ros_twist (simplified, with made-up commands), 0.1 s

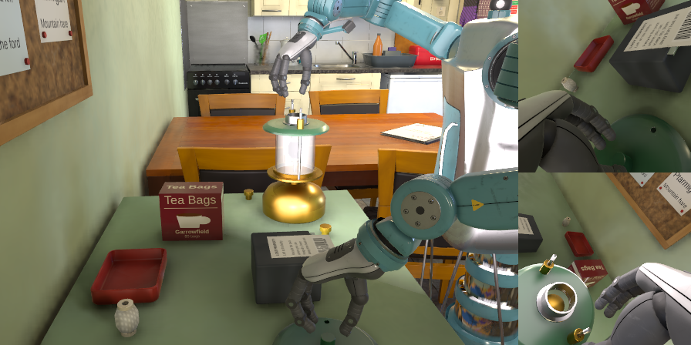R 487 -82 293, 0 0 -100, 68 73 0, 42, tips 15 18 124, 24 75 126, 7 76 125. L 340 456 56, 0 0 -100, -100 9 0, 31, tips 15 -24 124, 24 -69 126, 5 -69 125. Base. Camera 312 959 441, 23 -92 -32, -97 -24 0

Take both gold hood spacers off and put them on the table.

right_twist: {linear: {x: 0.000, y: 0.000, z: 0.000}, angular: {x: 0.00, y: 0.00, z: 0.00}}
right_gripper: {position: 0.042}
right_thumb: {thumb_x: 0.000, thumb_y: 0.000, thumb_z: 0.000}
right_index: {index_x: 0.000, index_y: 0.000, index_z: 0.000}
right_middle: {middle_x: 0.000, middle_y: 0.000, middle_z: 0.000}
left_twist: {linear: {x: 0.070, y: -0.146, z: 0.179}, angular: {x: 0.00, y: 0.00, z: 0.00}}
left_gripper: {position: 0.042}
left_thumb: {thumb_x: 0.000, thumb_y: 0.000, thumb_z: 0.000}
left_index: {index_x: 0.000, index_y: 0.000, index_z: 0.000}
left_middle: {middle_x: 0.000, middle_y: 0.000, middle_z: 0.000}
cmd_vel: {linear: {x: 0.000, y: 0.000}, angular: {z: 0.00}}
